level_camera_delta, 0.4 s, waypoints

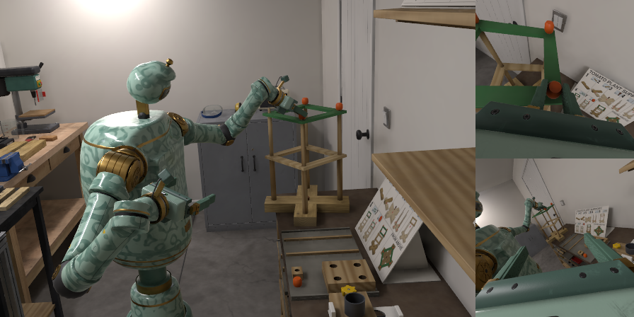R -144 423 1127, 52 7 85, 82 23 -52, 110. L 229 428 1937, 75 58 33, 40 1 -92, 28. Base. Camera 911, -2 30 95, 100 7 0

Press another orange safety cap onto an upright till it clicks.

R500500500 L500497500500500501472 B500500500
